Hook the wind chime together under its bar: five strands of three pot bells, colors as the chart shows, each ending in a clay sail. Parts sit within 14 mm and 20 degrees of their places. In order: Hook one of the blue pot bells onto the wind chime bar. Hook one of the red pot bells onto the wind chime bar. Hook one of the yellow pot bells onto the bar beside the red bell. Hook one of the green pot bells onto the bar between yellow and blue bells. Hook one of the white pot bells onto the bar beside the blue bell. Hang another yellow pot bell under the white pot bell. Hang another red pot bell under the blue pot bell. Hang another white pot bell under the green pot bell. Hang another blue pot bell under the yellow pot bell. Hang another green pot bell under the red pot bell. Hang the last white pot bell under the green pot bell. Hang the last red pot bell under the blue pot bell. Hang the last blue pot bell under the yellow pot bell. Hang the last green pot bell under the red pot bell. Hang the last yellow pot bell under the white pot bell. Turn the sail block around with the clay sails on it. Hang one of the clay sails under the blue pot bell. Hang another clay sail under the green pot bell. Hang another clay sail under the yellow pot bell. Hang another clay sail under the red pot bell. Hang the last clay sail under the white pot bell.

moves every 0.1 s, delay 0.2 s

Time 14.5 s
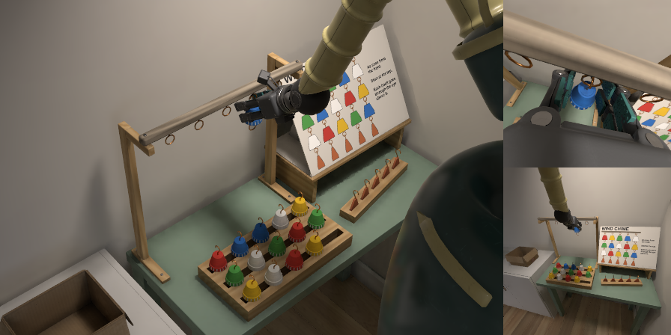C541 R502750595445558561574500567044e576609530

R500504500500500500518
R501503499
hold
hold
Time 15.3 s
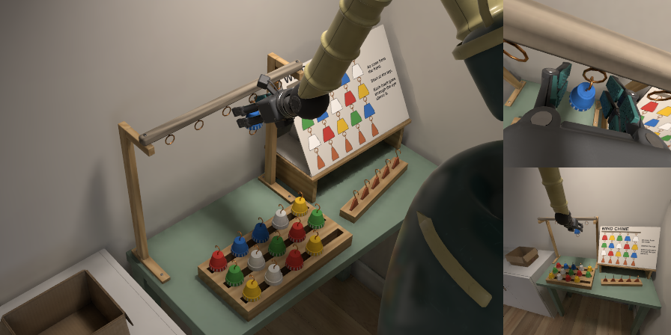C541 R502752595445558561574500567062e575611531

R511500487
R520504476
R527510467
R528520464
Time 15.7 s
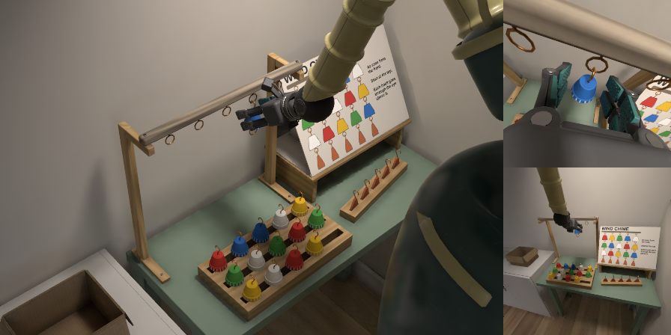C541 R508754587445558561574500567062e576609530

R525530464
R521537466
R519540467
R518541467
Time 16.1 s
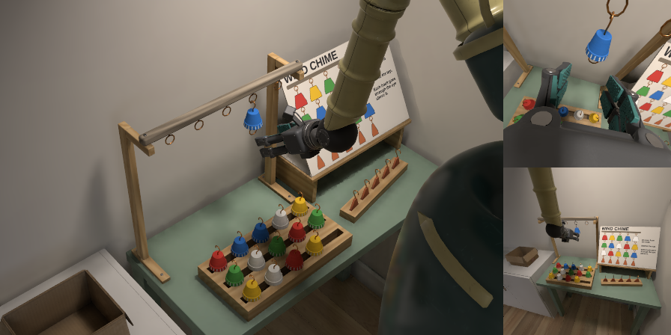C541 R518765574445558561574500567062e572614533

R518540467
R519541467
R519541468
R519540468
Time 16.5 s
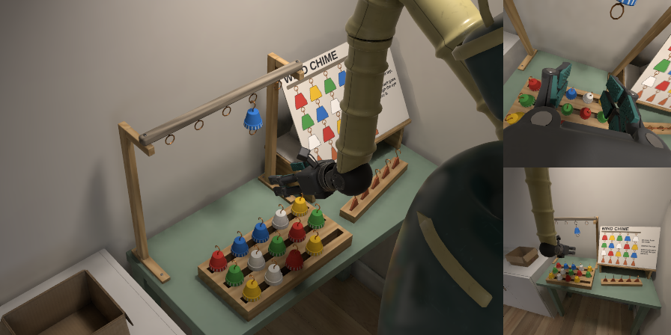C541 R526783559446558561574500567062e561631539

R519540468e481552514
R518539469e482553512
R517536471e482551507
R512526479e487538504
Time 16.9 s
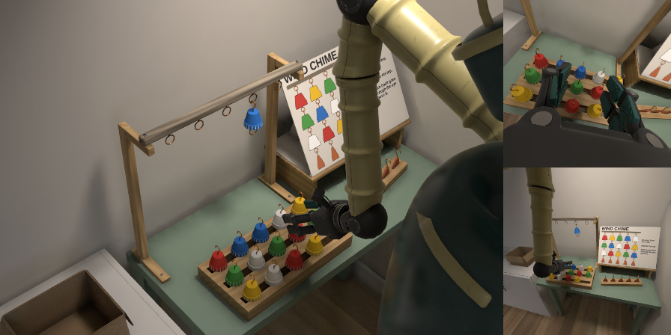C541 R535803543446558561574500567062e552654545

R508517486e493525503
R504508493e497511502
Re499504500
hold
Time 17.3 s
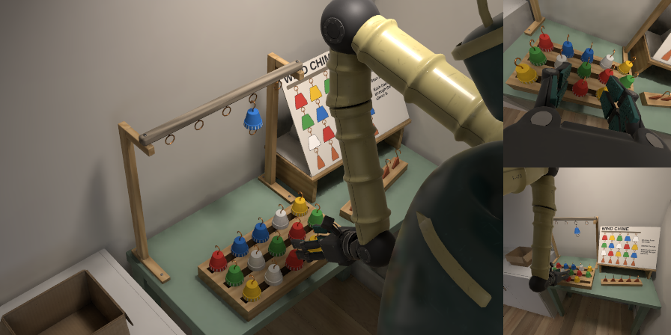C541 R538809538446558561574500567062e548666546

hold
R497505502
R494512506500499500500
R489523511
R485531515
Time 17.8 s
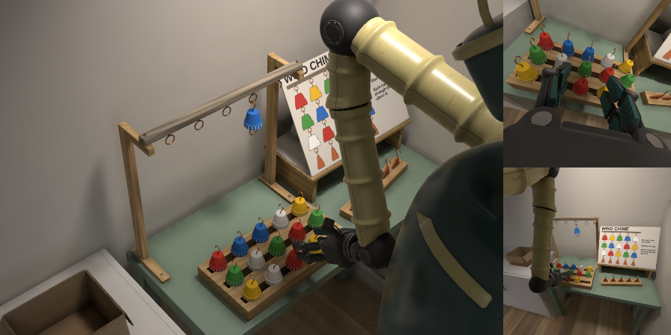C541 R537812540445558561574500567062e548668546

R486532515499500501500
R488528513
R492519509500500500500
R494511505
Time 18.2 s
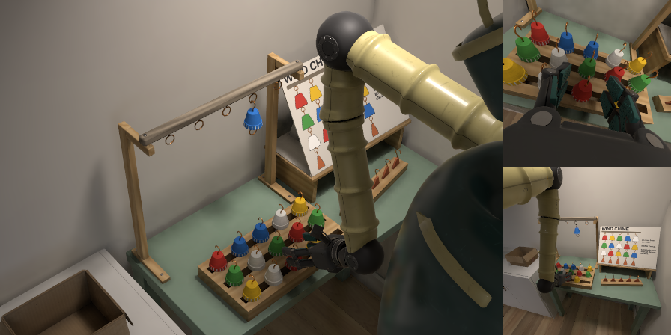C541 R531825546444557560574501567062e547680548

R496507502
R498504501
hold
R500500501
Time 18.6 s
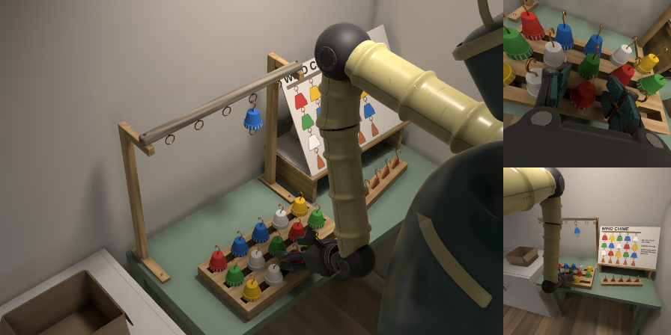C541 R529829548445557560574500567062e547683548

R500500500500500500474
hold
hold
hold
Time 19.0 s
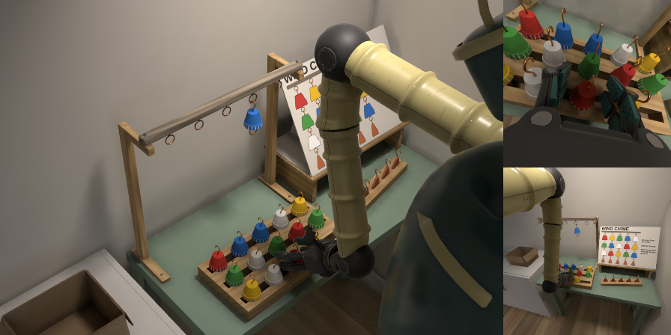C541 R529829548445557560574500567048e547683548

hold
hold
R500493500
R499484500
R495470500
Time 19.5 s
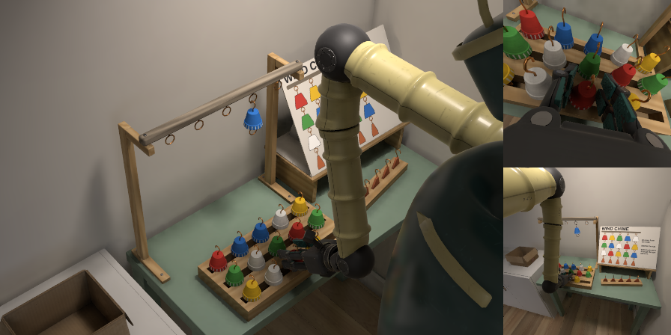C541 R529828548445557560574500567044e547682548

R491459499
R484455500
R477454500
R471457499
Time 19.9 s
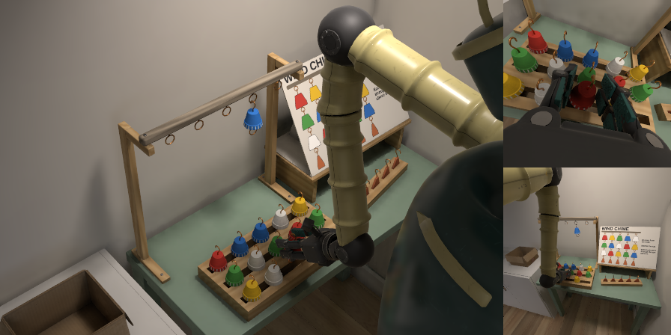C541 R526815548445558560574501567044e548664545

R466461499
R463463500e515465495
R461465500e517469498
R461465501e508469487
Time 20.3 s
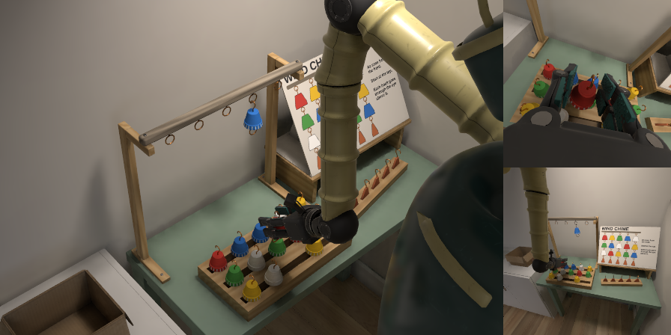C541 R510794548445558560574500567044e551645538

R460465499e502469479
R459465497e500470476
R460466497e501474478
R460465500e510480493
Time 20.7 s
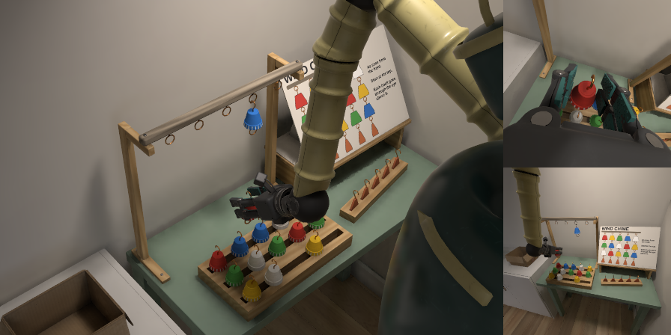C541 R493779548445558560574501567044e553631530

R461466500500500500500e511483495
R462466501e505481485
R462465500e500480478
R463464501e505484489
